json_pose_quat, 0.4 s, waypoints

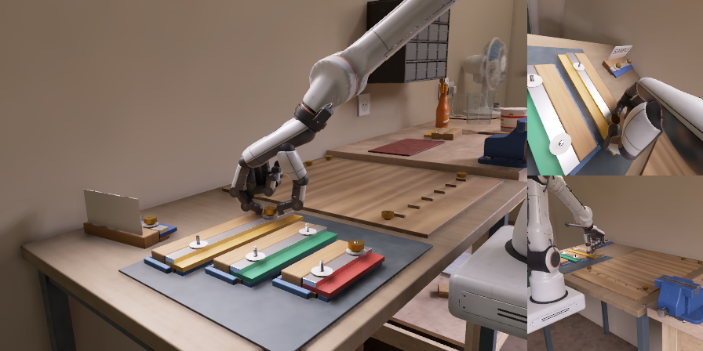R 524 248 34, -1 0 -100, 87 49 -1, 14, tips 25 42 154, 26 90 156, 9 63 98, -14 59 88, -30 57 79. Camera -37 858 317, 67 -71 -24, -73 -68 -4
{"arm": {"position": [0.524, 0.248, 0.034], "rotation": [0.004, -0.503, -0.865, 0.001], "gripper": 0.014, "thumb": [0.025, 0.042, 0.154], "index": [0.026, 0.090, 0.156], "middle": [0.009, 0.063, 0.098], "ring": [-0.014, 0.059, 0.088], "little": [-0.030, 0.057, 0.079]}}

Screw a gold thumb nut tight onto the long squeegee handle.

{"arm": {"position": [0.525, 0.247, 0.035], "rotation": [0.004, -0.503, -0.864, 0.002], "gripper": 0.004, "thumb": [0.008, 0.049, 0.154], "index": [0.042, 0.082, 0.157], "ring": [-0.014, 0.059, 0.087]}}
